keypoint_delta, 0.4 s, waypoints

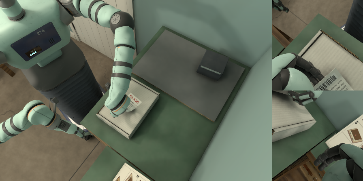R -306 838 210, 0 100 0, 90 0 -43, 47, tips 13 10 104, 18 69 105, 4 69 105. L -105 818 320, 32 75 58, 55 -65 53, 16, tips 13 -25 104, 18 -53 105, 4 -54 105. Base. Camera 925, -5 90 43, 100 5 0

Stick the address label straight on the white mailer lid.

R500500500505500498496500502t500500500i500500500m500500500 L501502504488515487500499497t500495500i500509500m500506500 B500500500
